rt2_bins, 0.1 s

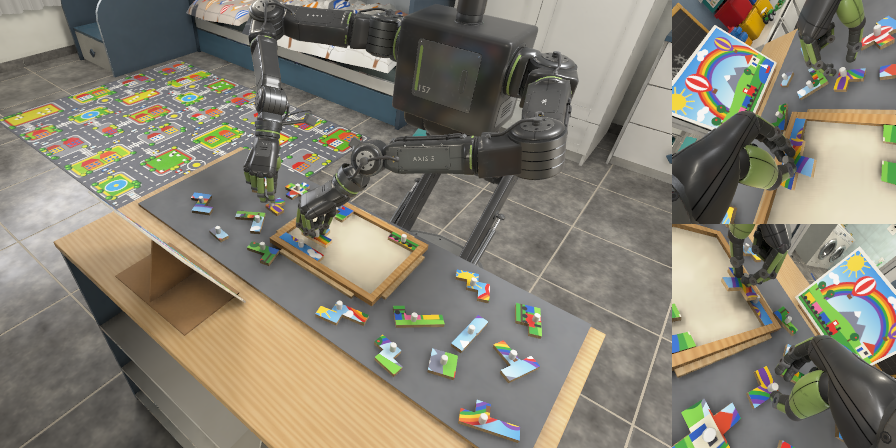R 479 -231 55, 0 0 -100, 87 49 0, 21, tips 15 29 124, 24 66 125, 6 65 125, -10 40 66, -21 39 59. L 521 -42 70, 0 0 -100, -68 74 0, 5, tips 15 -36 125, 23 -55 125, 6 -57 125, -10 -40 64, -22 -40 57. Base. Camera 1093 455 732, -60 -47 -65, -63 78 3

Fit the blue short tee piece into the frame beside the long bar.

0 128 128 124 128 128 128 202 128 128 128 127 128 128 128 128 128 128 128 128 128 128 128 128 128 125 128 127 127 255 128 128 128 128 128 128 128 128 128 128 128 128 128 128 128 128 128 128
